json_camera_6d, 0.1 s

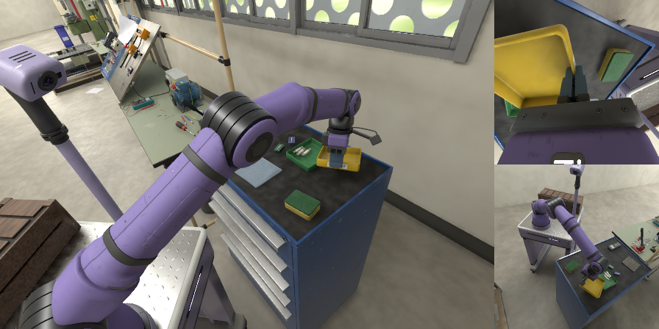R 282 -6 803, 3 90 43, -41 40 -82, 2. Camera 652, -15 -75 -64
{"arm": {"position": [0.282, -0.006, 0.803], "rotation": [0.910, 0.149, -0.387, -0.413, 0.404, -0.816], "gripper": 0.002}}

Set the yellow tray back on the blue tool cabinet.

{"arm": {"position": [0.282, 0.004, 0.807], "rotation": [0.848, 0.238, -0.474, -0.529, 0.445, -0.722], "gripper": 0.000}}
